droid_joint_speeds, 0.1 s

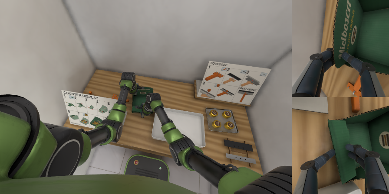R joints -33 18 69 25 -96 21, 502 132 53, 32 38 -87, 93 3 36, 28, tips 0 -22 144, 12 21 146, -12 27 146. L joints 1 18 82 7 -102 6, 655 209 123, 61 -4 -79, -79 -15 -59, 0, tips 0 11 143, 12 -6 145, -12 -4 145. Torso joints 751. Base. Head 12 58. Camera 102 15 922, 52 11 -85, 21 -98 0

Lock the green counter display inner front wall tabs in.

[0.05, 0.16, -0.30, 0.13, -0.21, -0.07, 0.90, 0.000, 0.012, 0.001, 0.000, -0.009, 0.001, 0.000, 0.000, 0.000, 0.00, 0.00, 0.00, 0.00, 0.00, 0.00, 1.00, 0.000, 0.000, 0.000, 0.000, 0.000, 0.000, 0.000, 0.000, 0.000, 0.000, 0.000, 0.000, 0.00, 0.00, 0.00]
